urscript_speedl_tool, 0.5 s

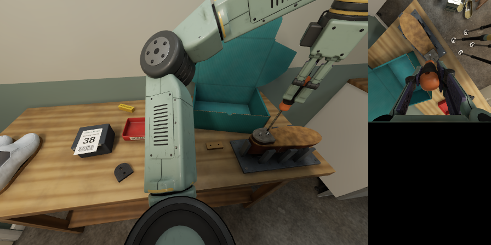R 287 186 295, 2 100 2, -52 3 -85, 32. Base. Head -4 46. Camera 499, 0 72 69, 100 0 0

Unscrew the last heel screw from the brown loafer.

speedl(in_tool([0.011, 0.003, 0.017, 0.00, 0.00, -0.16]), a=5)
rq_move(205)
set_base([0.000, 0.000, 0.000])
set_head([0.00, 0.00])
